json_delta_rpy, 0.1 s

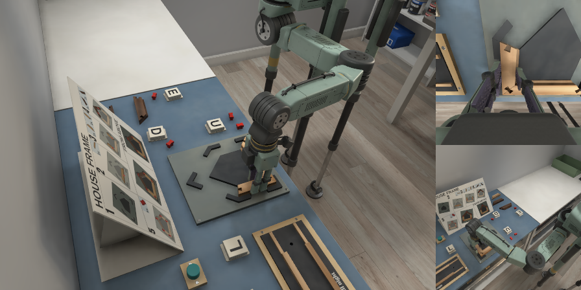R 545 467 43, 0 0 -100, -3 -100 0, 27. Base. Camera 895 918 755, -32 -62 -72, -91 42 4

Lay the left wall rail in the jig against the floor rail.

{"arm": {"grip": 0.00}}
